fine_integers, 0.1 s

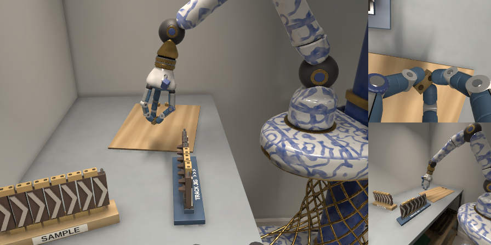R 559 -43 967, 27 15 -95, 80 -58 13, 11, tips 0 -15 146, 9 6 144, -12 8 146. Base. Camera 678 843 1375, -21 -88 -43, -97 24 -1
55893,-4335,96675,-27403,-14301,-4938,1122,0,-1526,14606,929,551,14448,-1248,790,14646,0,0,0

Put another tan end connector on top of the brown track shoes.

54555,1123,98266,-24859,-17038,-5200,0,0,-1160,14530,896,530,14432,-947,190,14446,-15,18,1
